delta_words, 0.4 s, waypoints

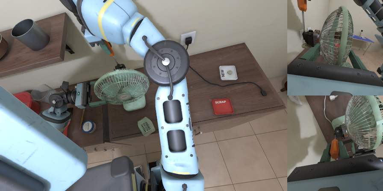R -215 382 383, 0 100 2, 6 2 -100, 25. L -277 505 246, 99 7 13, 13 0 -99, 93. Base. Camera 786, -16 91 39, 98 18 0

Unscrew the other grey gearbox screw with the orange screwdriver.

R down 6 tipnear 1 ccw 54 tipright 1 close 25 L left 1 down 1 away 1 tipaway 0 close 1 B500500500
